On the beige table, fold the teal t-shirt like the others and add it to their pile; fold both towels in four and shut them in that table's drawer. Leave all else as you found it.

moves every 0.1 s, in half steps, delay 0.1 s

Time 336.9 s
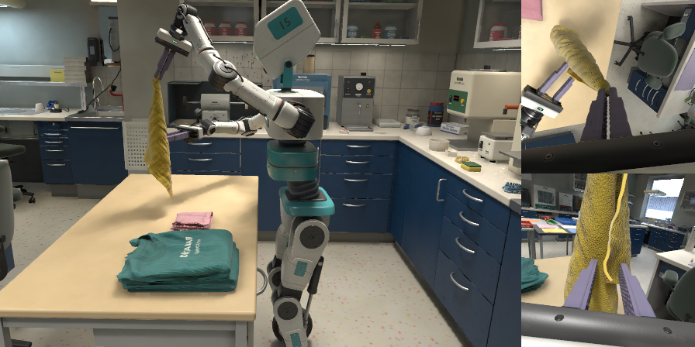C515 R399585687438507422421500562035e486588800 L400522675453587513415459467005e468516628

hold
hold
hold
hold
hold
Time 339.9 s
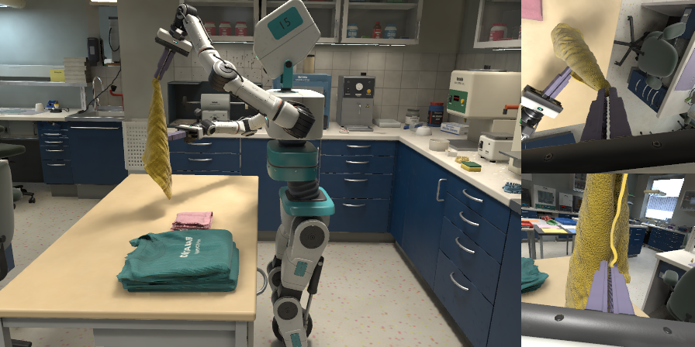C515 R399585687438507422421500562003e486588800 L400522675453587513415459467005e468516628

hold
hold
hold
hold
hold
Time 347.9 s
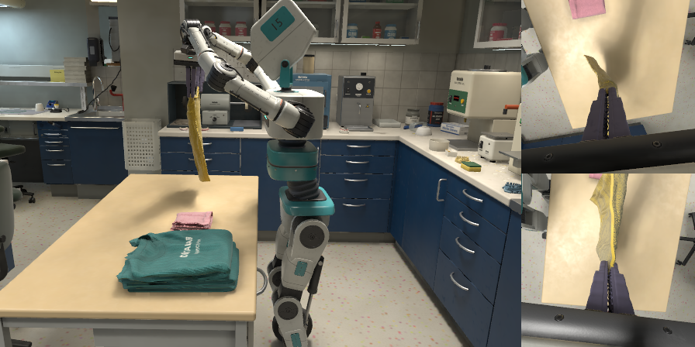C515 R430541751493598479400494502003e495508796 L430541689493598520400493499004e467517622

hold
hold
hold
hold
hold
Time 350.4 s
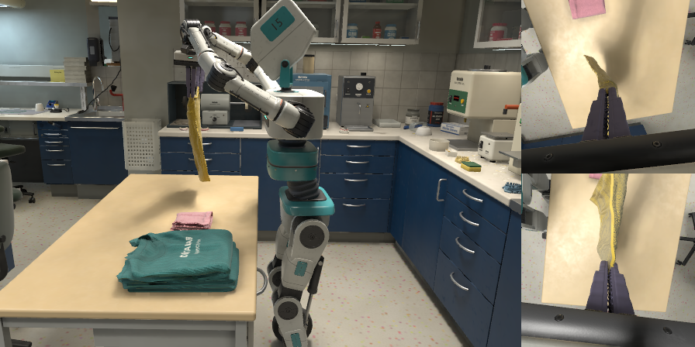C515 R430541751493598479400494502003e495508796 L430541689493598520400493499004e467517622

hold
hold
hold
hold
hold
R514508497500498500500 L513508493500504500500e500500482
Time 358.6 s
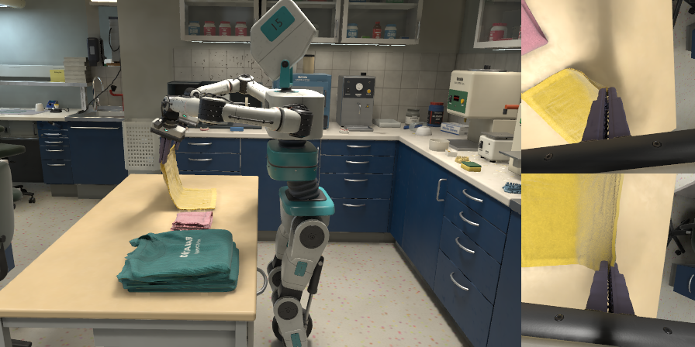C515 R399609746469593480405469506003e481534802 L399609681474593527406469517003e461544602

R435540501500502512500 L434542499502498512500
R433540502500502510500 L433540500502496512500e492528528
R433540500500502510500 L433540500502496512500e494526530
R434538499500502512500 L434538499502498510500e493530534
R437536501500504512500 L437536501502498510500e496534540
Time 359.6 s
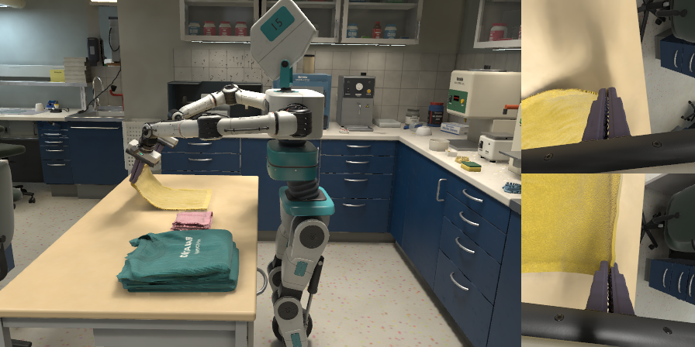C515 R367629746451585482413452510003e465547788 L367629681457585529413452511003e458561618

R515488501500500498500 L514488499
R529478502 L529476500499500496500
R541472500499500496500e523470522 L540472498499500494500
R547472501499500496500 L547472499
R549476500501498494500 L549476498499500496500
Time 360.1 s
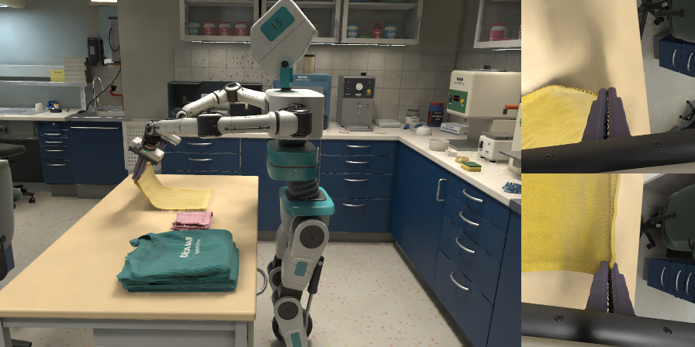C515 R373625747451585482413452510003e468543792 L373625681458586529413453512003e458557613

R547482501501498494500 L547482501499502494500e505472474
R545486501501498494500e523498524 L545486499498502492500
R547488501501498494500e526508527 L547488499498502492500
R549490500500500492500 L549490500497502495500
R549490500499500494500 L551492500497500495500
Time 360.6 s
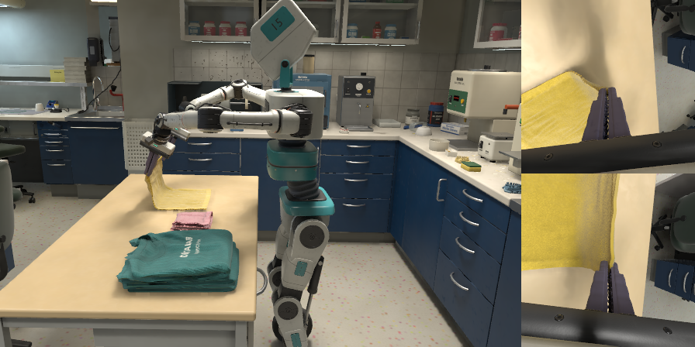C515 R386620746456588481410457509003e476540799 L386620681462588529411457513003e460551605

R547494501499498494500 L549496498499500494500
R531498502 L530496498499502496500
hold
L500502500500500498500
hold
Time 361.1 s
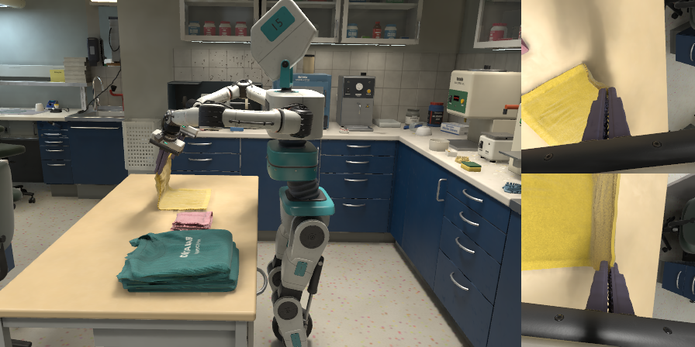C515 R396619746460589481409460508003e481540803 L395618681465589528409460514003e461549600

hold
hold
R500500500
hold
hold
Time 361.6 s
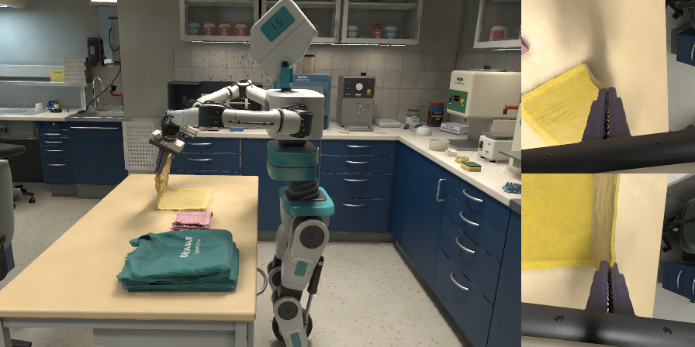C515 R395619746460589481408461508003e481540803 L395619681466590528409461514003e461549600

hold
hold
hold
hold
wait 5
R519506502500500502500 L523504501500498502500
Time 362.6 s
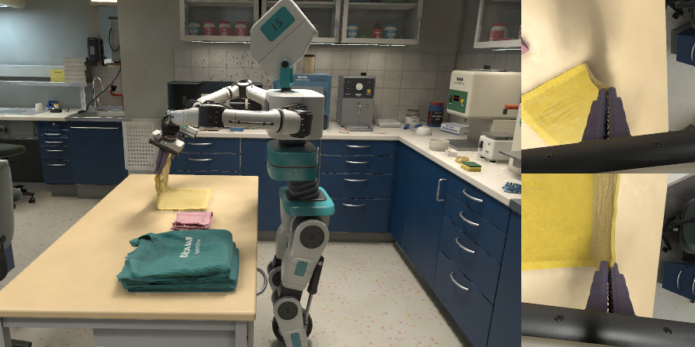C515 R395619746460589481408461508003e481540803 L395619681466590528409461514003e461549600

R540512504 L544510503500494502500
R546514505501498504500 L552514504501494504500
R544516503 L552518506500494502500e505492487
R542520504500500502500e532524524 L548520504500494502500e504492491
R542522506501500504500 L546520505500496502500
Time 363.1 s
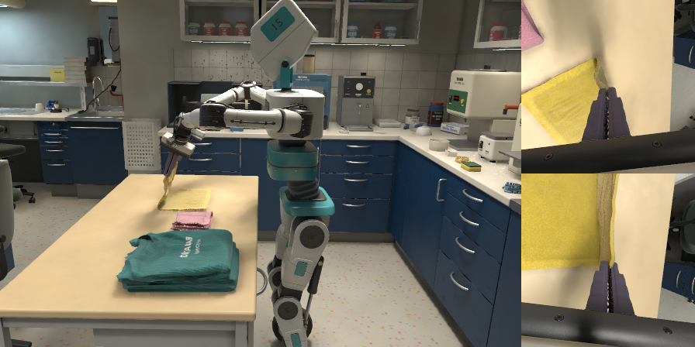C515 R404622747458589481409458507003e487542808 L406622682462588528410458510003e462548596

R540524506499498504500 L546522505500496502500
R540526504 L546526505498494502500e500530492
R540530504501500504500 L546528505499494504500
R538532505501500506500 L542530506501494506500e515638483
R538534505e529526514 L540534504501494506500e526658488
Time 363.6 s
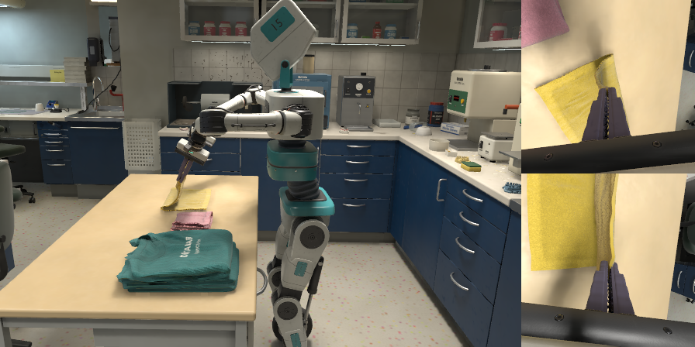C515 R416629749454587481411455507003e496548814 L419628683458587526411456506003e463555594

R538538505499502504500 L538538498501492506500e535634499
R536540505499502506500 L537540503501492506500e534606507
R533538503499500506500 L536540505499494506500e537592511
R529538504501500506500 L533538503499494506500e539582512
R527536503501502506500 L531536502501494506500e539570510
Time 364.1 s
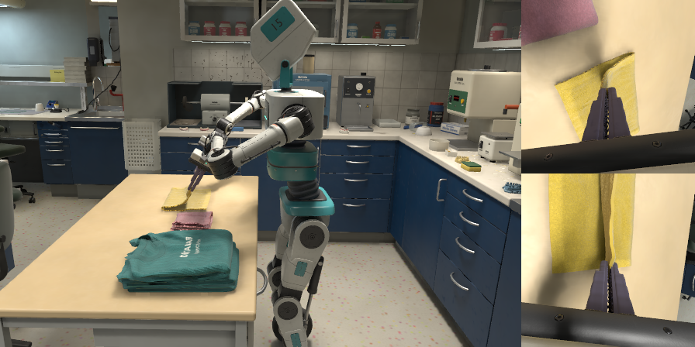C515 R426639750450584480413451508003e503554817 L429638684453585524413451501003e472589594

R525532501499502504500 L527534503501496506500e534554507
R521530502499502504500 L523532503499498506500e532542506
R519528502501500504500e513518503 L523530501499498504500e529536504
R519528502501500506500 L523530501501498504500e529534502
R517528503 L519528502501500506500e533536501
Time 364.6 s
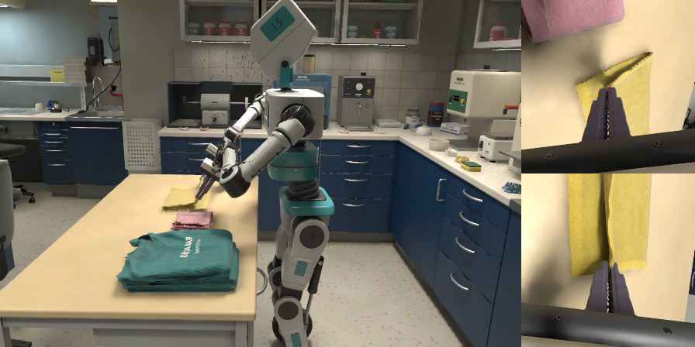C515 R432648750446582481416447509003e506558818 L437648685447582523415447497003e481604596

R513524502499502504500 L516526501e537536503
R510520498499500504500e508518500 L512522500501498504500e531528502
R507516496499500504500e516528501 L508518500e523518501
R507514503e521528502 L508516500500500502500e518514500
R505510505500502502500e516520501 L504510499500500502500
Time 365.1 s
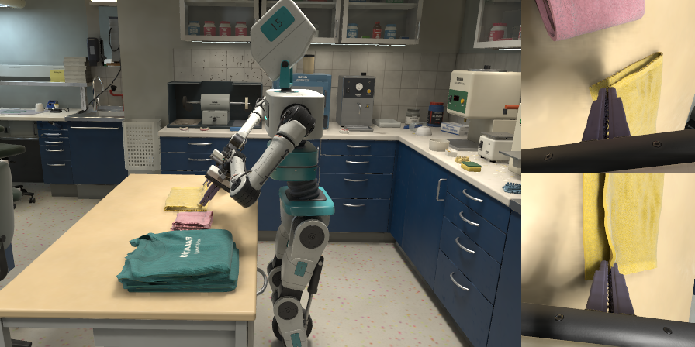C515 R435654750443580481418443509003e509563818 L441654685444580523418444496003e489612596

Re506508501 L502504500
hold
hold
R500500502
R500500502500500500510 L500502500500500500510
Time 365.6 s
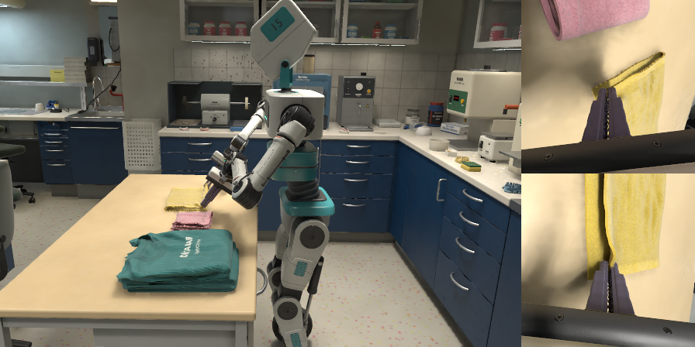C515 R436655750442579481419443510003e511566818 L441655685444579523418443496003e491613596

R502500502500500500509 L502500498500500500509
R504498501502500500521 L505498495498500498521e511508502
R504496501502498498500 L505498495e515512505
R504496499500498498513 L504496499500500498519e515512505
R504498501 L504496499e513510503
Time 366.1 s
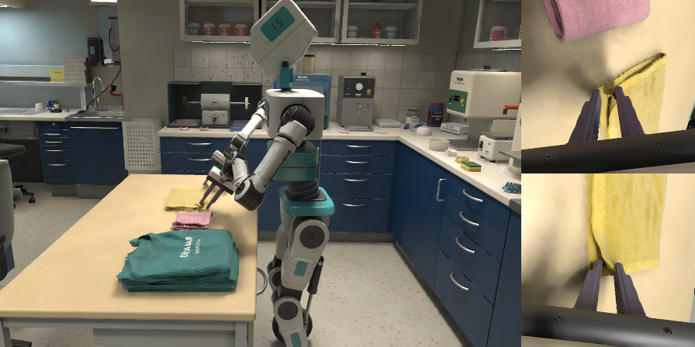C515 R437655751443580481418444509026e511565818 L442655684444580522417444497027e493614597

R504498499500500498500 L504496497500500498500e511510504
R502496500 L502496498500500498500e511510504
R502494500500500498503 L502496498500500498503e511508504
R507494503501498494500 L505496497499502494500e509506504
R513492505502496487500 L509492494500502488500e505506505
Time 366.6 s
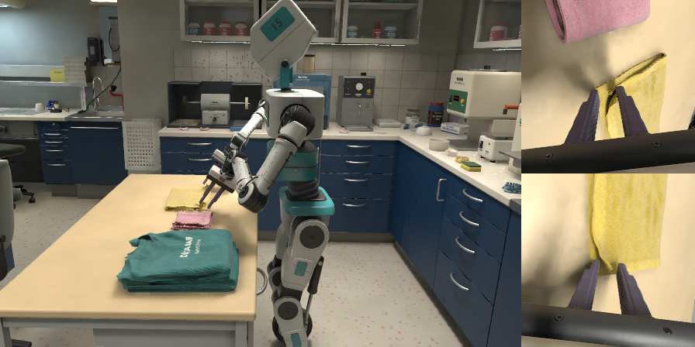C515 R438654751445581481417445509029e512564819 L443654684447581523416446497030e496617598

R522490510501496485500 L516488491499502486500e507508507
R527486513501498485503 L522486487497504486503e512512510
R525482513501498485500 L522482487497504486500e507508507
R518480510501496485500 L519480484499502486500
R511476506500496482500 L516476478498502482500
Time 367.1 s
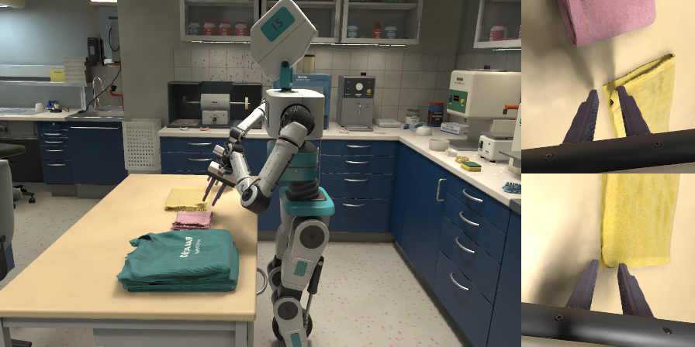C515 R444649754458589480409458505032e517559820 L448649680460588523409458501033e498619599

R502472502499496478504 L512472471496504478504
R496464499499496478500 L506462462497506476500
R493456497501496475500 L504456452497506476500
R491450494501494475500 L502450442497504476500
R486446491501494475500 L499446437497504476500e464454463
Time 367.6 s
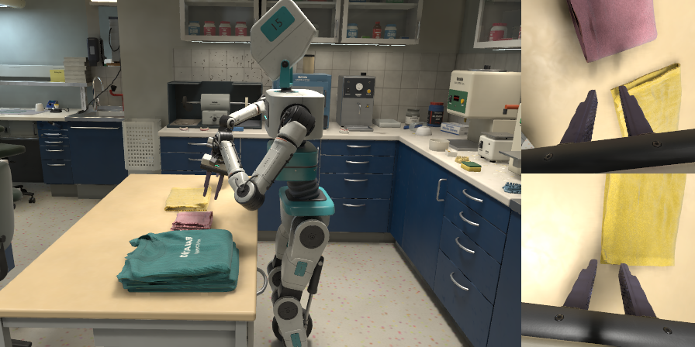C515 R444640754477595479403477502036e513559819 L451640670478595522403477506037e493615597

R489460494501496484500 L499460453497504484500e468452462
R493484497501498494503 L498484480498502492500e484476483
hold
hold
hold
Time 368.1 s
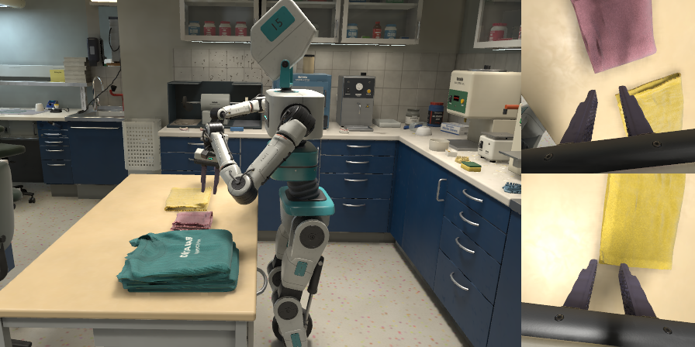C515 R442633753487597479401486499036e505560817 L450633663489597522401487508037e487607591

R502500500500502500503
R502500500500502500503
hold
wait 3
R490500480500512498500 L496492472498510500500e497472464
R479500457501526496500 L492482442496518501500e496444429
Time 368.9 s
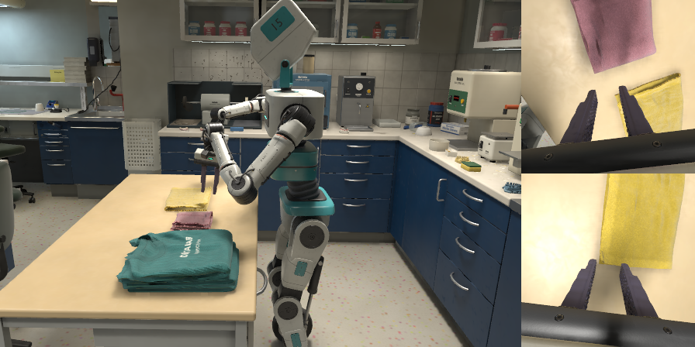C515 R442633753487597480401486500039e506560818 L450633663489597521401487508037e487607591

R477500448503532495500 L492478430496522501500e500432420
R477502450503532495500 L493480434496522499503e506430427
R480502453503532495500 L493480438494522499500e508430437
R480504453503532495500 L491480438494522499500e512444449
R480504451504532497500 L492482440496522499500
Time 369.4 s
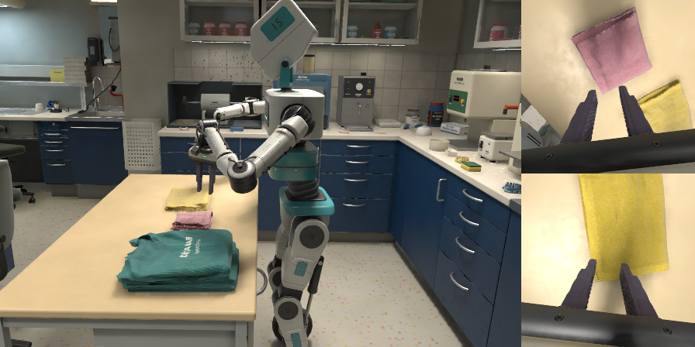C515 R436634740486598486404491527039e490565810 L448628646492598519405487528037e488590572

R480502451502532498503 L491482445496522499500
R482504453501532496500 L493484448494522499500
R484504452503532495500 L492484451494522501500
R484506452503532495500 L493484455496522501500
R484506452501532496500 L495484456496522499500e509472482
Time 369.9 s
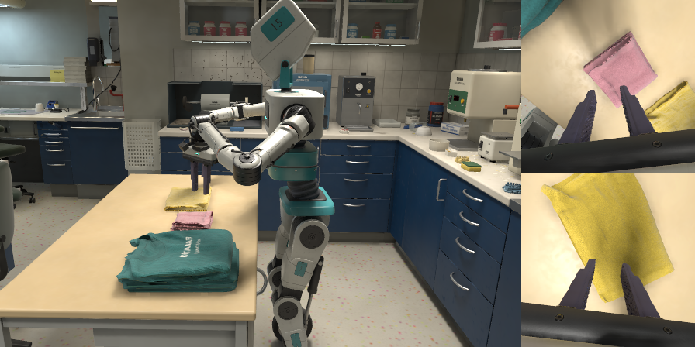C515 R431635727487599493416493555042e475569798 L446623631496599516413489548040e492582564

R486506454501532496500 L494486460494522499500e505472485
R488506453503532495500 L495486464494522499500e506482489
R488506453504530497500 L495488466494522499500e506480489
R490508451504530497500 L494488469494522501500e505470487
R492510451504530497500 L494488473496518503500e508476488
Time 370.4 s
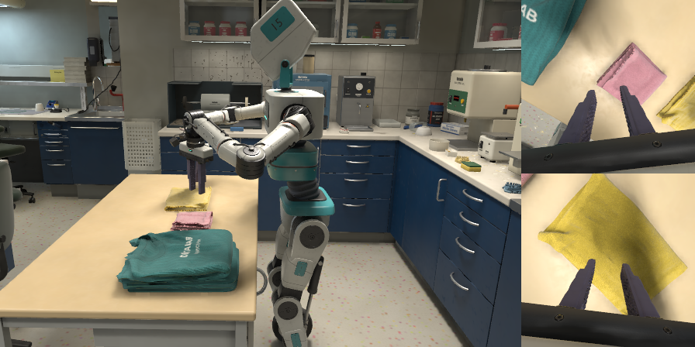C515 R427637712490600499439494579042e462572780 L444619619499599511427492568040e494574560

R492512449502528498500 L495488475498514502500e510486490
R491514447502528498500 L495488475498510502500
R490518443504528497500 L495488475498510502500
R490522443504528497500 L493488477499512504500
R491524445504526499500 L494490479497512505500
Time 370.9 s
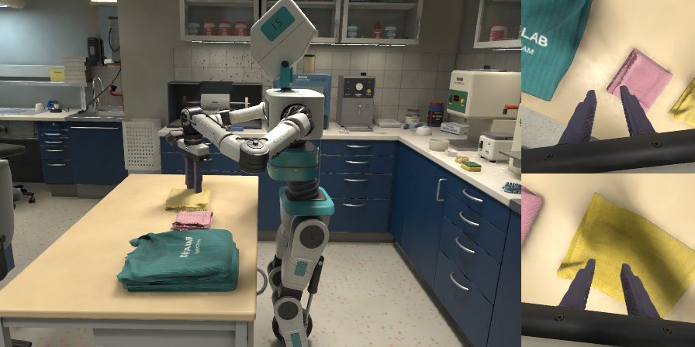C515 R424641697494600505463493593042e455575762 L443615612498600509436492577040e497571557

R492526451504526499500 L494490483496512503500
R494526458504528499500 L495492485498512502500
R494528469502528500500 L498496490499510504500
R495528476502524500500 L499498494499510504500
R497530486502514500500 L500498498
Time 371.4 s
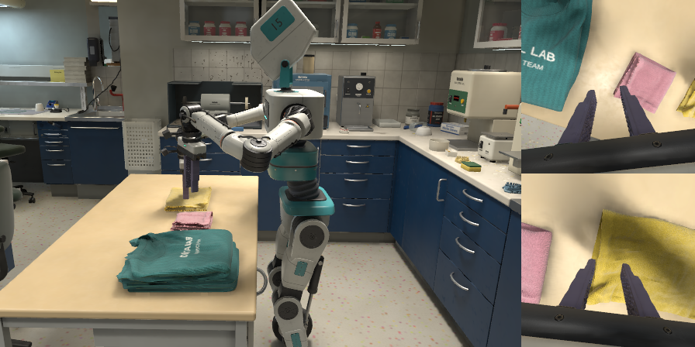C515 R423647687498600510486490598042e454578749 L442614608496600508444491583040e499570556

R498532492
R499534496
R499532496498500500500
R498520498
R498506500500500500500
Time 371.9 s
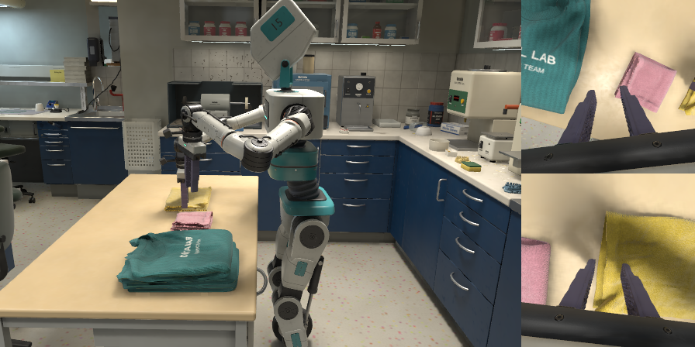C515 R422656684499599510492490599042e455582745 L442613608495600508447491584040e499570556

hold
hold
hold
R502504500508500500500
R502506500514500499500
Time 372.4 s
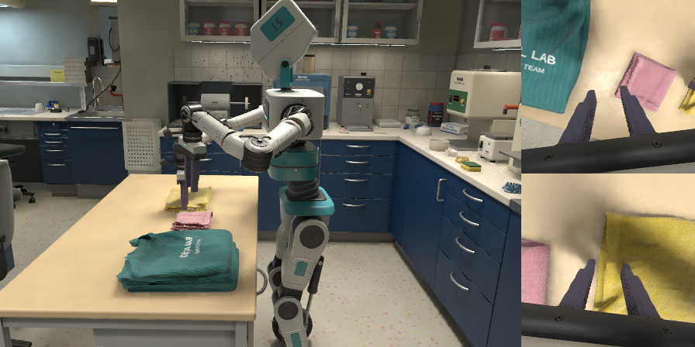C515 R422658684499599513492487599042e455582743 L442613608495600508447491584040e499570556

R502502498510500500500
R500500500
hold
hold
hold
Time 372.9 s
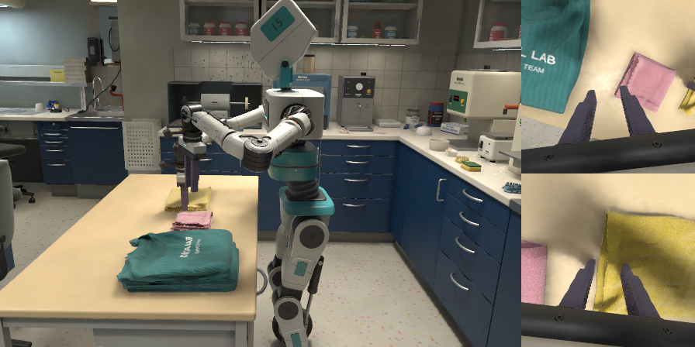C515 R422658684499599517492483598042e455582740 L442613608495600508447491584040e499570556

R500504500
R500508500
R500508500
R500508500
R500508500
R500506500500500500497
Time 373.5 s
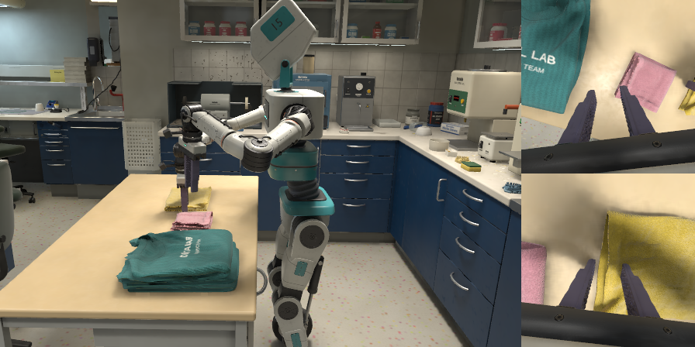C515 R422660684499599517492483598042e455582740 L442613608495600508447491584040e499570556

hold
R500506500500500500494
hold
R500506502
hold
hold
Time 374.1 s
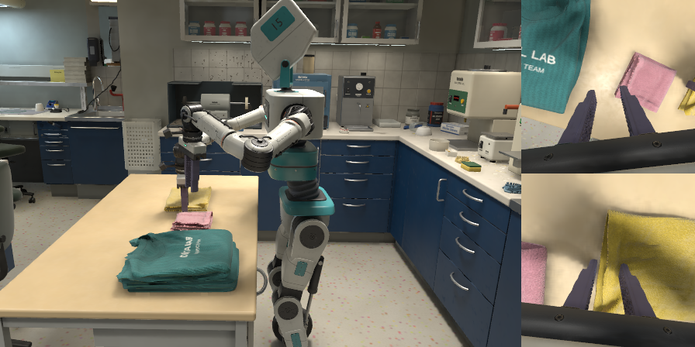C515 R422660684499599517492483598036e455583740 L442613608495600508447491584040e499570556

R498508502
R498508502502500500495
R498506502
hold
R500506502
R500506502500502500496
hold
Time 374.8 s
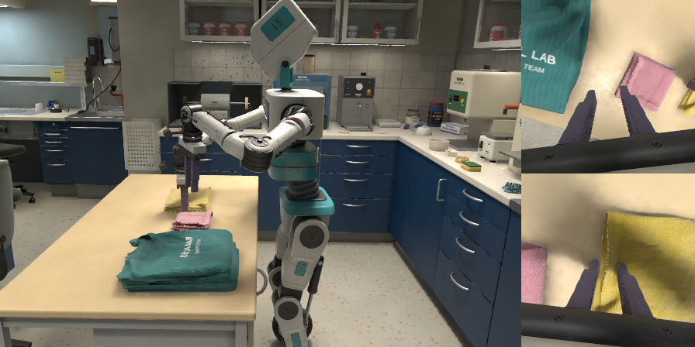C515 R422660684499599517492483598028e455583739 L442613608495600508447491584040e499570556

R500506502500500500496
hold
R500506500500500500496
hold
R500508500500500500495
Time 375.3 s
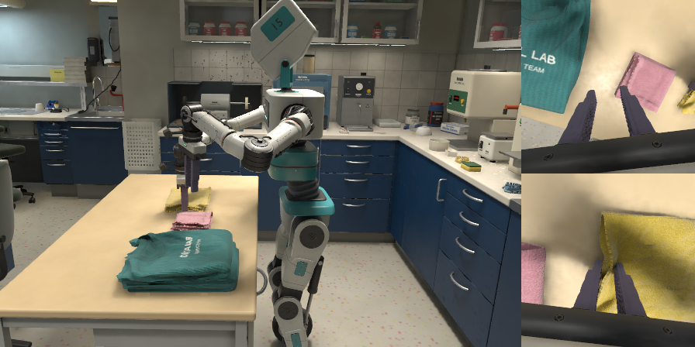C515 R422660684498598517492483598021e455583739 L442613608495600508447491584040e499570556

hold
R502506500500500498496
hold
R502506498498500500493
R502506498498500500493
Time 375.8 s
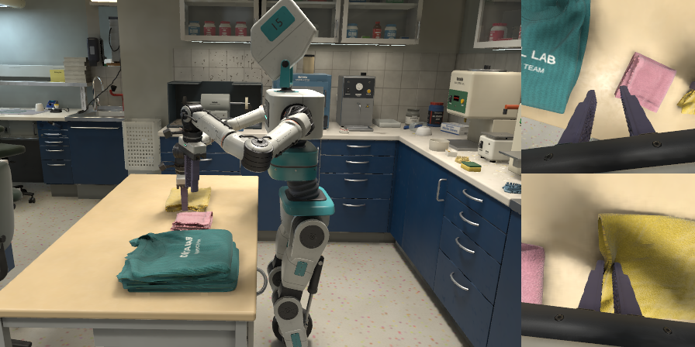C515 R422660685499598518492482598014e455582739 L442613608495600508447491584040e499570556

R502508498498500498495
R502506498498500498495
R502506498498500500495
hold
hold
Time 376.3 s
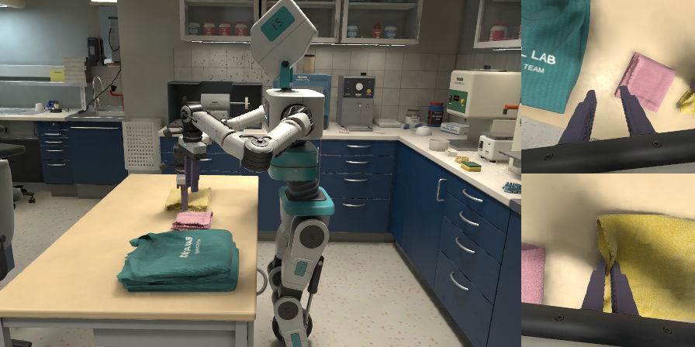C515 R422660684498598518493482598008e455582739 L442613608495600508447491584040e499570556

hold
hold
R502504498
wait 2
R500494502498500498500
R501488504493500497500
R499482506493500497500
R500476508494500499500
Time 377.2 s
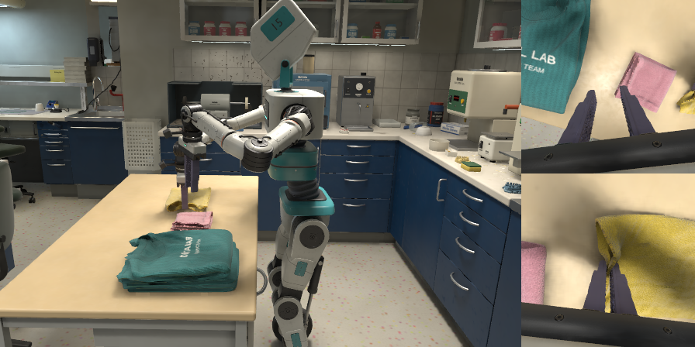C515 R422658685499599515492485598007e455582741 L442613608495600508447491584040e499570556

R498470513494500499500
R499466516492500500500
R499462525489500498500
R499456533485502497500
R496454542483502497500
